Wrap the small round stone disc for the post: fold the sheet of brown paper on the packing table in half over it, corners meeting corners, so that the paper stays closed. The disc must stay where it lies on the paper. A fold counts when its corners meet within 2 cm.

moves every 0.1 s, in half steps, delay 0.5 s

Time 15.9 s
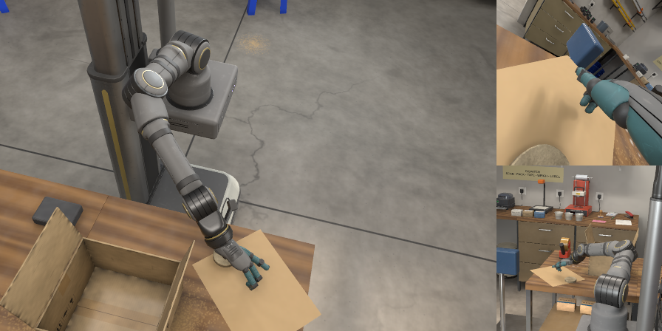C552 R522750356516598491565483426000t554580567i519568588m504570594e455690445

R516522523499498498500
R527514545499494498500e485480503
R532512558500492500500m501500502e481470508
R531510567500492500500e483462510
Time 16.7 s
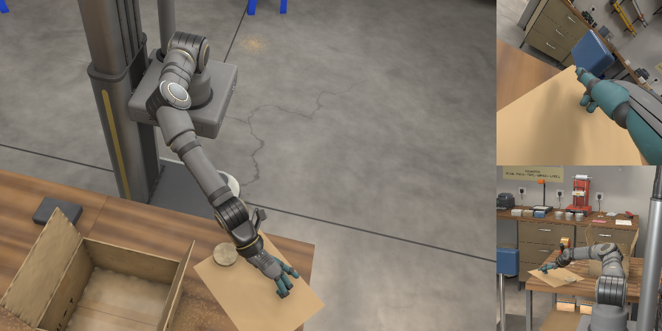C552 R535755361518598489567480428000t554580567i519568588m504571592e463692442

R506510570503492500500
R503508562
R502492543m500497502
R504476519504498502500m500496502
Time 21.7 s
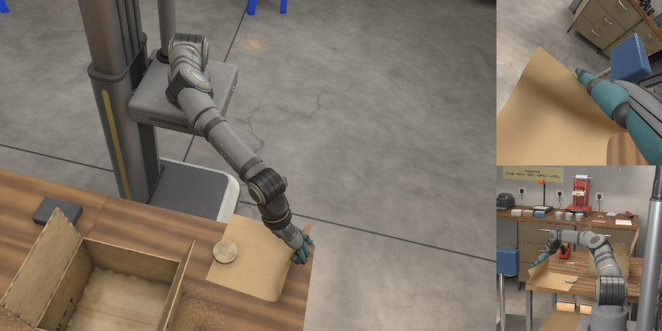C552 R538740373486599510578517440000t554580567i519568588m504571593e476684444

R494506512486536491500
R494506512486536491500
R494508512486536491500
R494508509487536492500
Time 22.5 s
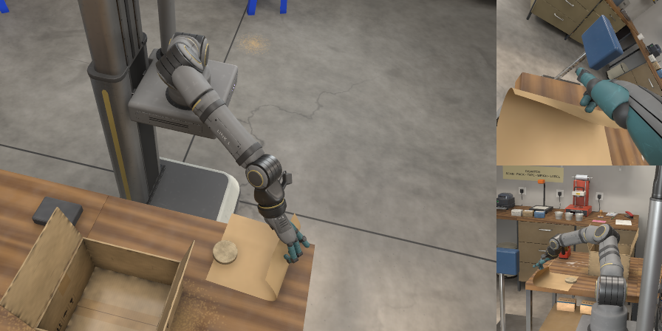C552 R537742376497600499552501415000t554580567i519568588m504571593e472669451

R498514504485538503500
R500514503485538503500e543506511
R497514502485538503500
R492516503486536508500
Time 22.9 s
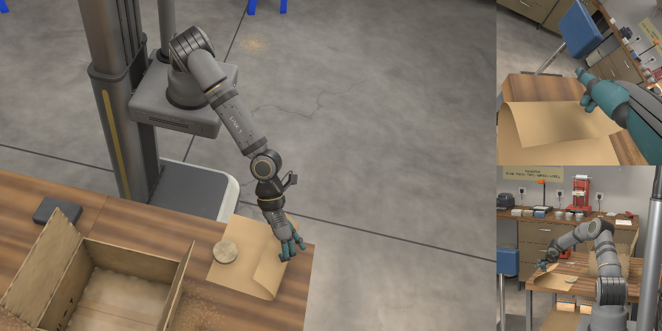C552 R536744377499600491531492405000t554580567i519568588m504571593e481662457

R486514505487536512500
R477514509490534517500
R471512508491532519500
R477508506493520515500
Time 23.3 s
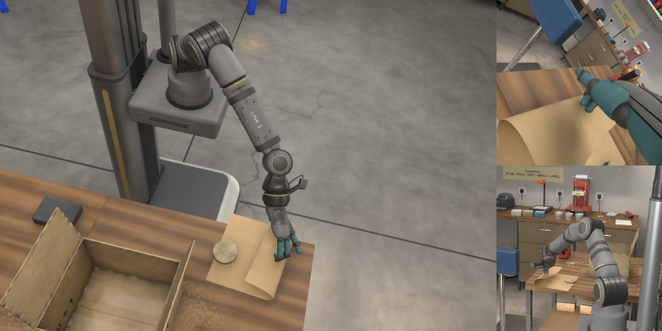C552 R535748377493598482505482402000t554580567i519568588m504571593e489663460

R488504504497510507500
R497500502
hold
hold
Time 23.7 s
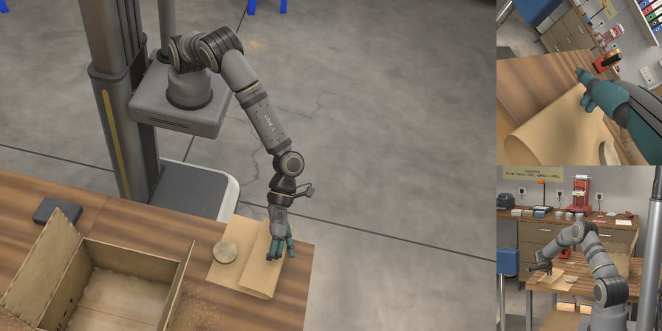C552 R530750378479595478487475404000t554580567i519568588m504571593e495666460

hold
R498488501500500503500
R495478504501500504500
R491472504502500506500
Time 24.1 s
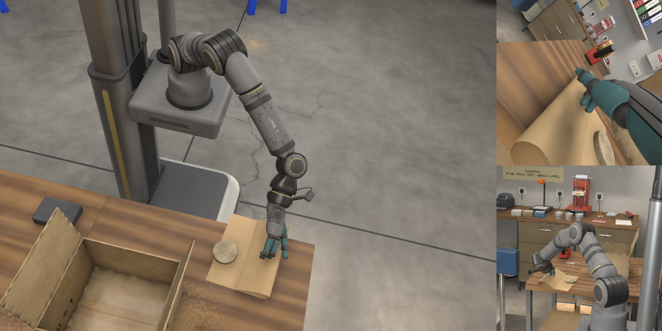C552 R529750379477595478485474404000t554580567i519568588m504571593e496666460

R488474504502500506500
R490482503
hold
R498498501
hold
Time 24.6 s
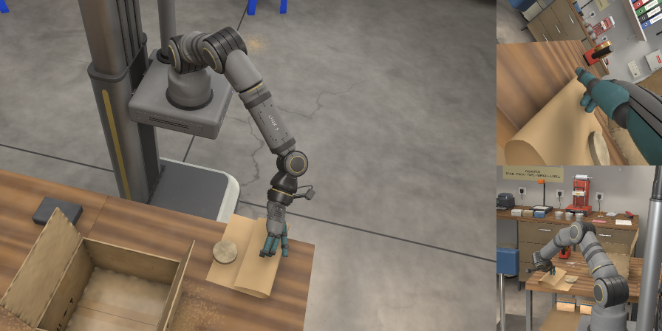C552 R528747379474594479486475404000t554580567i519568588m504571593e496665461

hold
hold
R494500502
R488502504
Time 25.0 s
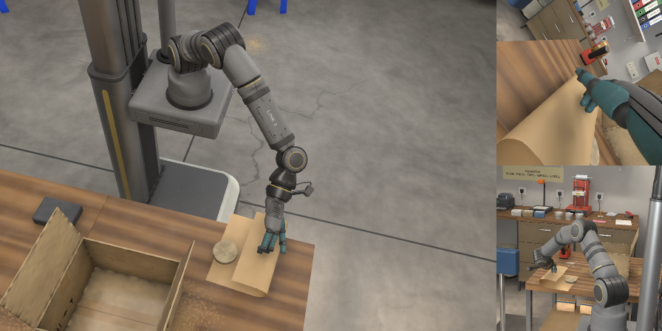C552 R527745379473594479486475404000t554580567i519568588m504571593e495663462

R479506505
R476510508501500502500
R476520508504500505500
R477524506506500508500
R479524508508502511500
R476518508511502512500
R474510509513504511500e489504491
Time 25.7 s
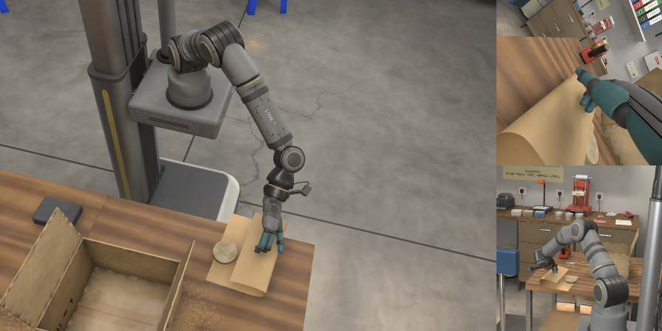C552 R524746380473594479486474404000t554580567i519568588m504571593e494662463

R471506508513504511500
R480502507510502507500
hold
R498498501501500502500
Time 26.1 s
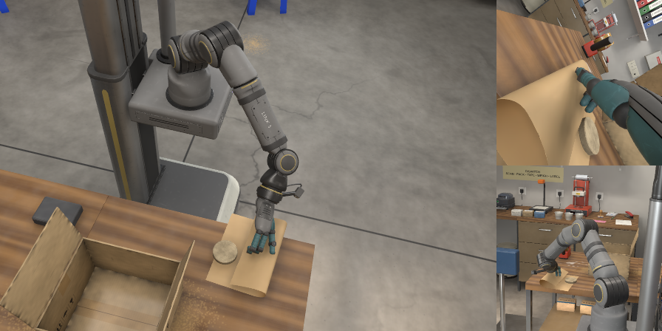C552 R519750382467593484487478403000t554580567i519568588m504571593e494663461

hold
hold
R506492498500498500500
R514484495500496500500
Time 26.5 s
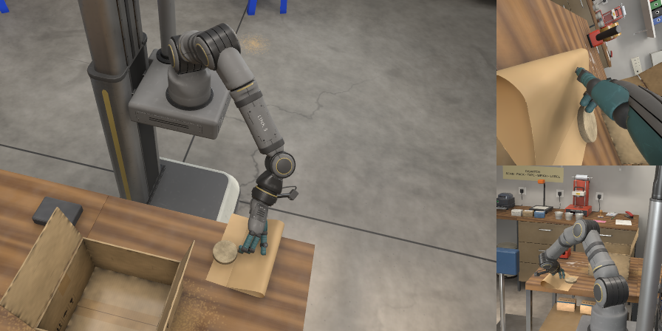C552 R515751383462592490486484402000t554580567i519568588m504571593e492663460

R523470494500492500500
R529462492500488497500
R533456491503478493500
R533458491503470488500
R533458491504466485500
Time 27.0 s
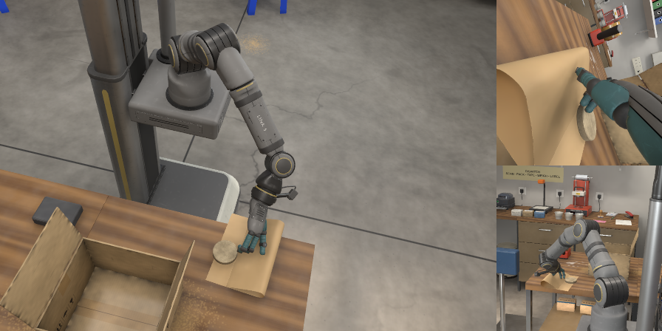C552 R516750383462592490488484402000t554580567i519568588m504571593e492663461

R535460490503464483500
R535464487504462482500
R535470487506462484500
R538476485507464485500
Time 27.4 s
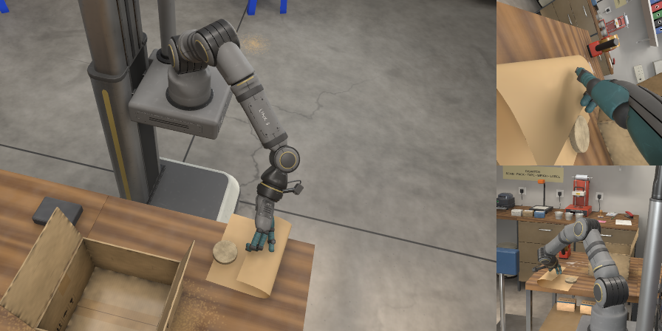C552 R521743381466593487496485401000t554580567i519568588m504571593e490660463

R543484484511464487500
R546490482512462489500
R545492480512462489500
R545494480511462487500
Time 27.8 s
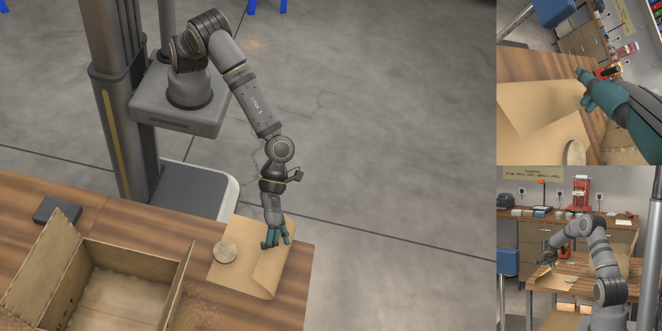C552 R528736379481597483521487403000t554580567i519568588m504571593e485656465

R546498479509462489500
R550506477506464488500
R553518474505464489500
R559536472501468487500
